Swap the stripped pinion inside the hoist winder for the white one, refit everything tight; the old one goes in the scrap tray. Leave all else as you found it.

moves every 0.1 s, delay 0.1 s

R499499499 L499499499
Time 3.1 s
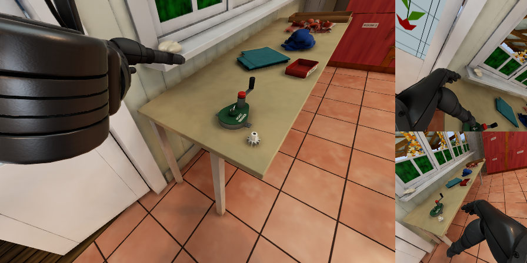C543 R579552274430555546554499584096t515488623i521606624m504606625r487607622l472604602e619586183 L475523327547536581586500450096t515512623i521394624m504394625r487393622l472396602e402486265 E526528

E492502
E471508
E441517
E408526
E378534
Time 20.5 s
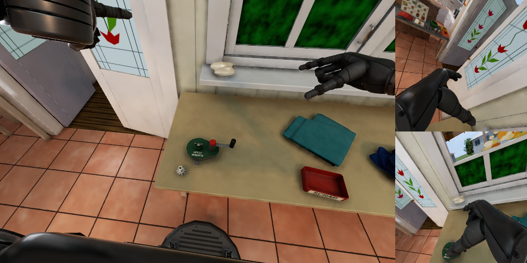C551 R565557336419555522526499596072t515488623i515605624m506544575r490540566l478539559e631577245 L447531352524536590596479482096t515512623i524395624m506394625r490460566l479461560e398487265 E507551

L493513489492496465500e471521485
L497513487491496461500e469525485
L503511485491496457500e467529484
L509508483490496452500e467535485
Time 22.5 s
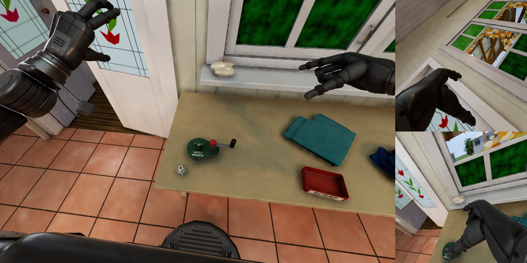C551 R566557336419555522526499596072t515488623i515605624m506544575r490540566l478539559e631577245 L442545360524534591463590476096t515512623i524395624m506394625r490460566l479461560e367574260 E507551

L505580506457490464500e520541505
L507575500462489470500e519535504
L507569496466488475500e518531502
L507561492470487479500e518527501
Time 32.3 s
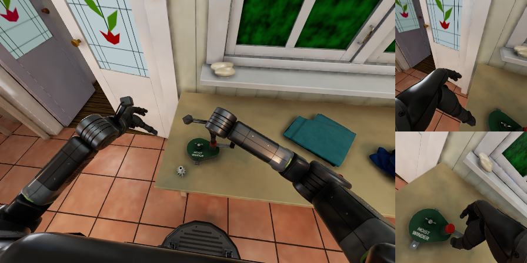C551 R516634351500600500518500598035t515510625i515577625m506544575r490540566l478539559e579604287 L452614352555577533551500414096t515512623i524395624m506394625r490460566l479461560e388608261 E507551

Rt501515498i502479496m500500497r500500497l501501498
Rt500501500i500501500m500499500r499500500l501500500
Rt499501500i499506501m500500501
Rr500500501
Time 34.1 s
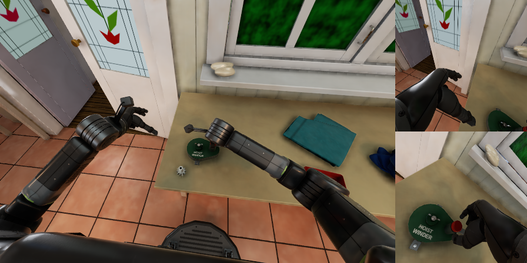C551 R516646351500600500518500598027t515518624i515576625m506544574r490540566l479539560e579608284 L452614352555577533551500414096t515512623i524395624m506394625r490460566l479461560e388608261 E507551

R501503500i500495500
Rt500504500i500495500
Rt500504500i500495500
Rt500504500i500495500
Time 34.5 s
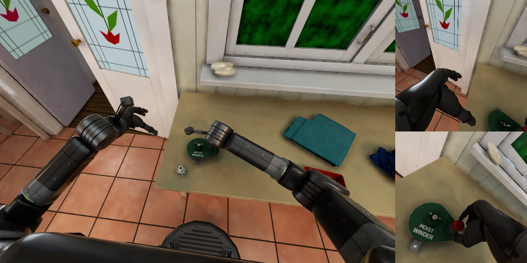C551 R516647351500600500518500598020t515522624i515571626m506544574r490540566l479539560e579608284 L452614352555577533551500414096t515512623i524395624m506394625r490460566l479461560e388608261 E507551

Rt500504500i500495500
Rt500504500i500499500
Rt500504500
Rt500508498i501489497l500500499
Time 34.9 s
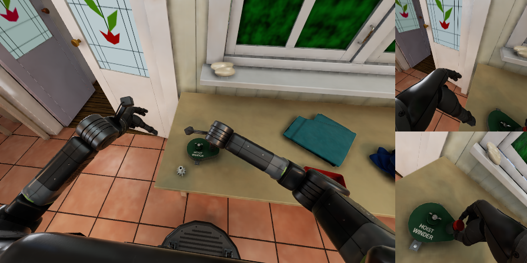C551 R516647351500600500518500598014t515527625i515569626m506544574r490540566l479539560e579608284 L452614352555577533551500414096t515512623i524395624m506394625r490460566l479461560e388608261 E507551

Rt502524492i504472490m500500497r500500497l500500498
Rt504538482i507459479l501500497
Rt505541479i509456476m500500497r500500497
Rt504541479m500500497r500500497l501501497
R500498499m500500497r500500497
R500498499500499500500m500500497r500500497l500500498
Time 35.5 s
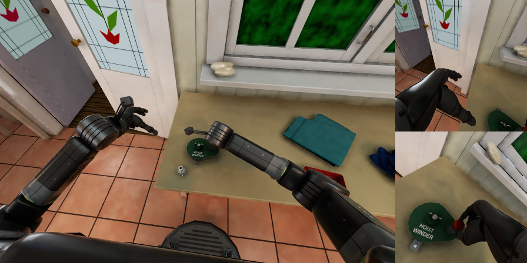C551 R516648351500600500518500598011t516530624i515567625m506544571r490540562l479539556e579608284 L452614352555577533551500414096t515512623i524395624m506394625r490460566l479461560e388608261 E507551

R500498500500491500500m500500497r500500497l500500498
R501498500500482500500
R501498500500474501500t503539480m500500497r500501497l500501498
R501499500500469501500
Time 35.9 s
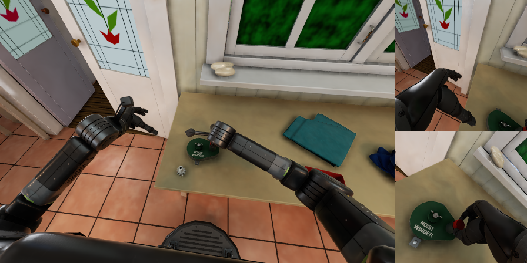C551 R516648351500600500507500600010t518530624i515568625m506544567r490540559l479540554e582607283 L452614352555577533551500414096t515512623i524395624m506394625r490460566l479461560e388608261 E507551

R500498500500466501500t500539480m500500497l500501498
R499498499500466500500e522482504
R498498499500466501500t494538480i509456476m500501498r499501499l500501499
R497498499500467501500
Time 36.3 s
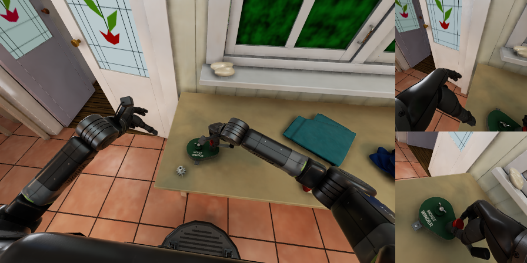C551 R517648351501600500464500593009t524531623i515567625m506544564r490541557l478541552e590601283 L452614352555577533551500414096t515512623i524395624m506394625r490460566l479461560e388608261 E507551

R497498499500470501500
R497498498499474501500t493538480i509455475r500502499
R498498499499484501500
hold
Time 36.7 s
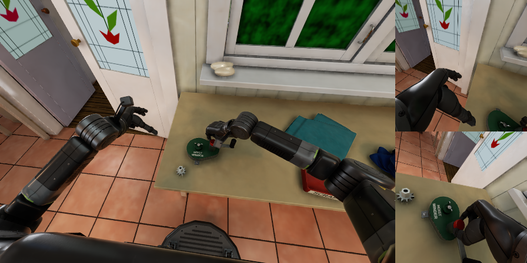C552 R516647351500600500430500571011t517530624i515567625m506545563r490542556l478542551e595595286 L452614352555577533551500414096t515512623i524395624m506394625r490460566l479461560e388608261 E507551

hold
hold
R501499501t504531488i505465485
Rt502511497i501487497
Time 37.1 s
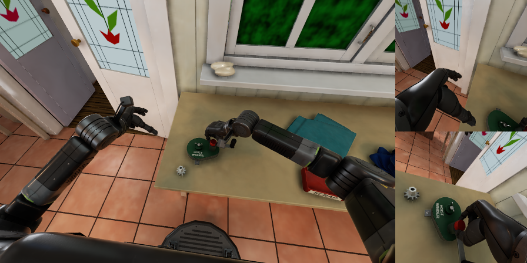C551 R516647351499600500426500567011t511530623i516567625m506545563r490543556l478542551e595594286 L452614352555577533551500414096t515512623i524395624m506394625r490460566l479461560e388608261 E507551

Rt501500500i500501500
Rt501500500i500502500
R501498500t500500499i500502500
Rt500499500i500502500
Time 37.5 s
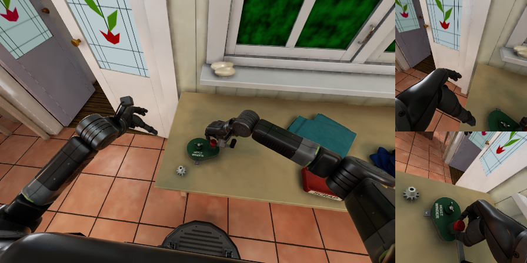C552 R516647351500600500426500567015t511527624i516569625m506545563r490543556l478542551e595594286 L452614352555577533551500414096t515512623i524395624m506394625r490460566l479461560e388608261 E507551

R500497500t501494500i500506500m500500502r500499501l500499501
R501497500500502500500t502487500i499511500m500499506r500499502l500499504
R501498499500511500500t503490500i499508500m500498507r500498506l500499503
R501499498500523499500t502495500i499503500m500499507r500499504l501498506
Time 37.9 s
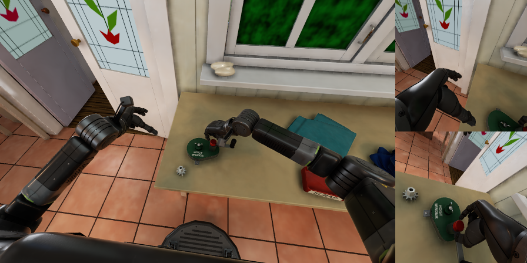C552 R516647351500600500427500568023t512521624i516575625m506544565r490542557l478541552e595594286 L452614352555577533551500414096t515512623i524395624m506394625r490460566l479461560e388608261 E507551

R500500498500533500500i500499500m500500506r500497504l500500503
R500499499501539500500r500499505l500500503
R500499500501543500500i500499500l501500502
R500499500500543500500m500500501l501500502e472517501
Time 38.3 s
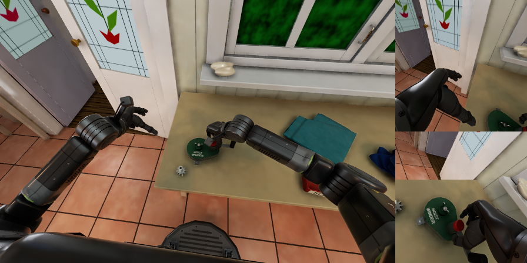C552 R516647351500600500459500591029t514516624i515578625m506543573r490539563l478540557e592600284 L452614352555577533551500414096t515512623i524395624m506394625r490460566l479461560e388608261 E507551

R500500499500539500500
R501499499500532499500t501500501r500500501l500500501
R501500499500519499500l500499501
R501500500
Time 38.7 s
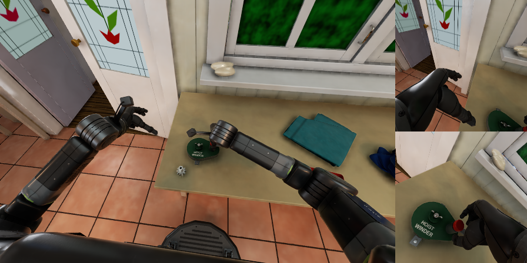C552 R516647351499600500512500599029t514516624i515577625m506543574r490540566l479540559e581606284 L452614352555577533551500414096t515512623i524395624m506394625r490460566l479461560e388608261 E507551

R501501499500501500500
R501500499
hold
hold
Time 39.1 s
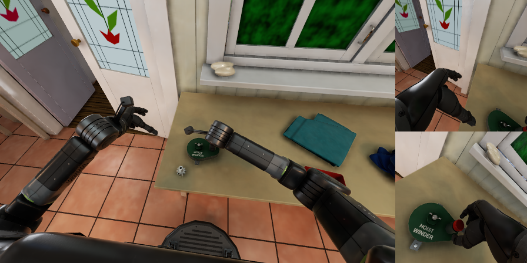C552 R516647351500600500518500598029t515516625i515577625m506543574r490540566l478539560e579607284 L453614352555577533551500414096t515512623i524395624m506394625r490460566l479461560e388608261 E507551

R501499500500503500500
R501499499500507500500
R501500499500509500500
R501500499500508499500t500503500i500497500
R501500500500505500500t500506500i500495500
